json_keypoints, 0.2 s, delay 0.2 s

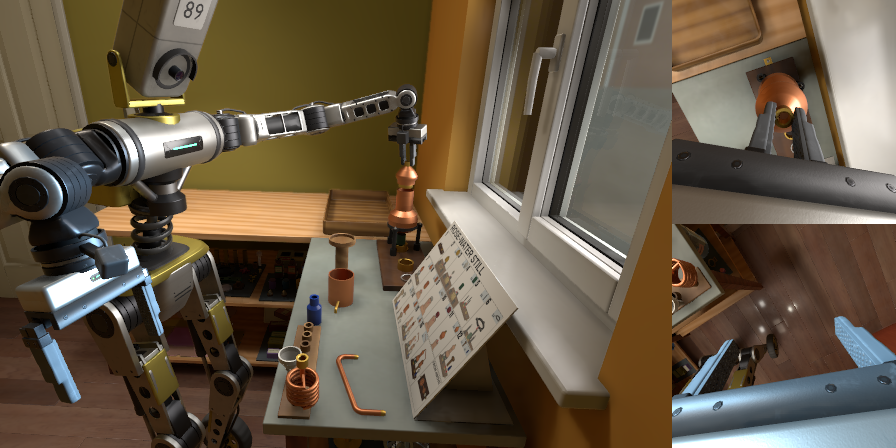R 324 -400 262, 20 0 -98, 0 -100 0, 110. L 504 572 335, 6 25 -97, 97 -23 0, 20. Base. Camera 695 -657 579, -31 88 -36, 94 34 2
{"right": {"points": [300.0, -400.3, 380.1, 323.3, -335.2, 262.4, 323.9, -465.2, 262.4]}, "left": {"points": [496.7, 541.5, 451.2, 523.6, 567.2, 335.3, 484.9, 576.4, 335.2]}, "base": [0.0, 0.0, 0.000]}

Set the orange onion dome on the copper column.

{"right": {"points": [299.8, -400.3, 380.1, 323.2, -335.2, 262.5, 323.7, -465.2, 262.4]}, "left": {"points": [498.2, 541.0, 444.2, 515.4, 569.0, 328.4, 495.9, 573.6, 328.4]}}
